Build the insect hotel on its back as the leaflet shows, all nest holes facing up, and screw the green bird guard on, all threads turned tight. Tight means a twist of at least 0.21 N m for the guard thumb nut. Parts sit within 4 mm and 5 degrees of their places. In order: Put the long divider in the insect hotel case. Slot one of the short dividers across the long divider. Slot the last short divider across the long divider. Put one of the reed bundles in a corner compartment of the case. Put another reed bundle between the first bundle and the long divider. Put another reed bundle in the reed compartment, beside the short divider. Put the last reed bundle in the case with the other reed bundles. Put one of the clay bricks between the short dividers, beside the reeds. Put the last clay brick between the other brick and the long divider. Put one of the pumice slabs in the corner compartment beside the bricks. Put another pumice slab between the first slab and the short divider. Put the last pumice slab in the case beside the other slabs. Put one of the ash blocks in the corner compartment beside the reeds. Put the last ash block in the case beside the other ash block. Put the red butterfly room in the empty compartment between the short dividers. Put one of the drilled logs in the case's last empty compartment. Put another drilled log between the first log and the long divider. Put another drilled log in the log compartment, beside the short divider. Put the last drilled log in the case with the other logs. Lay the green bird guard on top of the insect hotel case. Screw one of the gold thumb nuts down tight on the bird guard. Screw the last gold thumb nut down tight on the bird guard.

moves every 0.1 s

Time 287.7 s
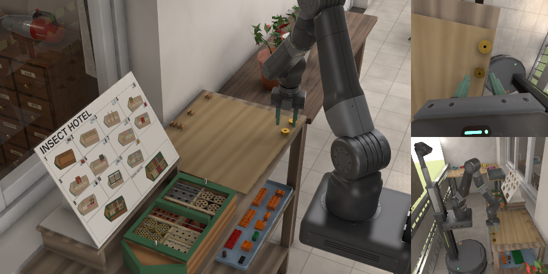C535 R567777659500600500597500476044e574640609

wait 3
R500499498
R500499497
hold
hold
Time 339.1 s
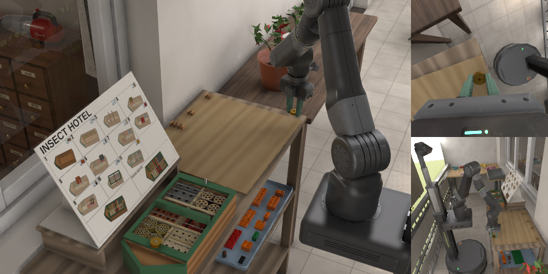C535 R575772674500600500572500430027e579643616

R497450494500497500500
R492456487500494500500
R483472476500489500500
R476487466499484500500
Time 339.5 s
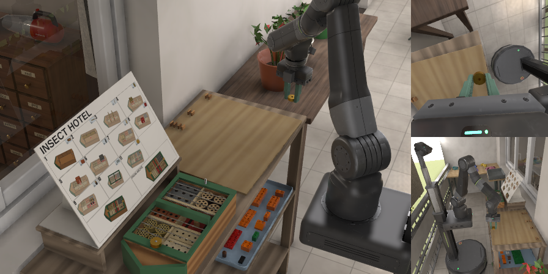C535 R570757666500600500580500440027e582634602

R473495462499482500500
R473497462500482500500
R473497462500482500500
R473497462500482501500
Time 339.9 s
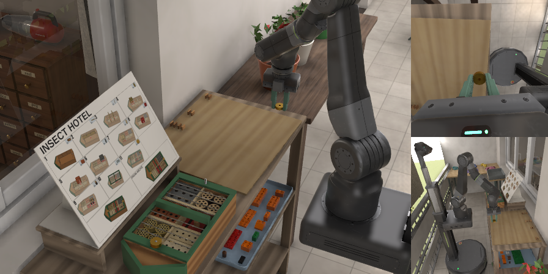C535 R558755650501600501594499465027e579630590

R474497462500482501500
R474497461499482500500
R473497462499482500500
R473497462500482500500
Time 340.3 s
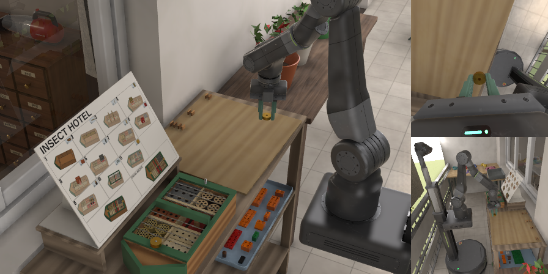C535 R546754633501600501600499492027e578628580

R473497462500482501500
R474497462499482501500
R473497463499482500500
R473497463500482500500
